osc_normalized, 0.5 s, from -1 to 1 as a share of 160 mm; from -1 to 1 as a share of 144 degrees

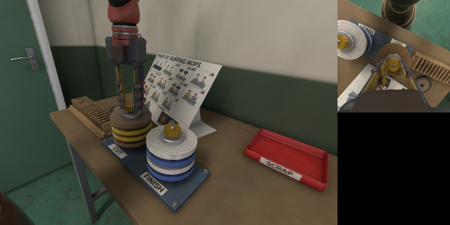R 483 -113 158, 0 0 -100, 4 100 0, 38. Base. Camera 87 -328 344, 87 21 -44, 25 -97 4

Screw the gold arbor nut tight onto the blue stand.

[0.001, -0.002, -0.004, -0.001, 0.001, 0.000, 0.20, 0.000, 0.000, 0.000]
